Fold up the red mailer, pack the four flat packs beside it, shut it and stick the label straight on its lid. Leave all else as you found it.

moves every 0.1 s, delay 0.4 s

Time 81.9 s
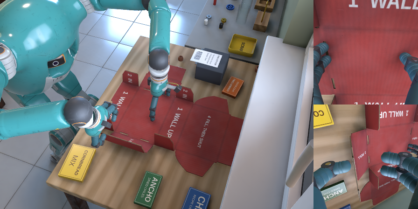C551 R458718403517589542533455583044t500469630i512530630m488530630e376684380 L503749448501600500462500407117t500567646i512432646m488433646e498684523

R495518539
R496519539
R499523536
R503528532
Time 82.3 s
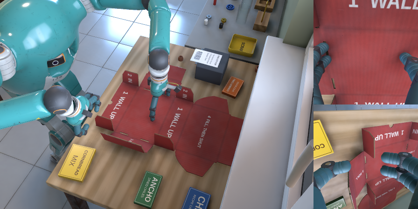C551 R445721415517589542533455583044t500469630i512530630m488530630e362682380 L503749448501600500462500407117t500567645i512432646m488433646e498684522

R506531523500500500500
R508530514
R510522507
R511511501e509503500
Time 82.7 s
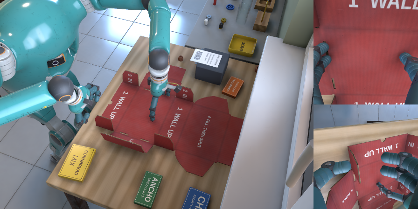C551 R442729432516589542534455583044t500469630i512530630m488530630e363684379 L503749448501600500462500407117t500567646i512432646m488433646e498684522

R511502497e507498501
R512495495
R515489494 L501517502
R518485493
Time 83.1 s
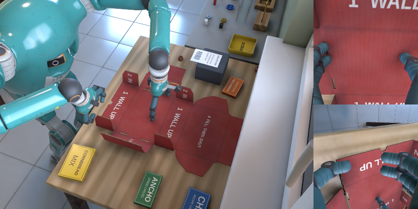C551 R445741439516589542534455583044t500469630i512530630m488530630e369688379 L503749448501600500462500407117t500567645i512432646m488433646e498684522

R522483491 L500518502
R524484490
R526488489
R527492489
